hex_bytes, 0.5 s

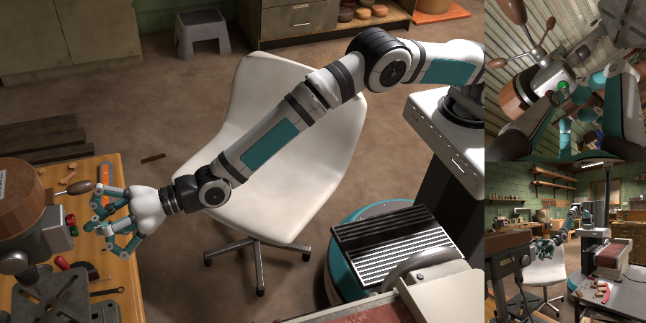R -300 715 543, -94 18 -28, 28 0 -96, 20, tips 0 0 146, 26 -9 108, 16 22 108, -16 22 108, -26 -8 108. Camera 1616, 0 70 71, 100 0 0

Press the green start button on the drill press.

7E6800889800800800DFB800800800800800800800800800800800800800800800
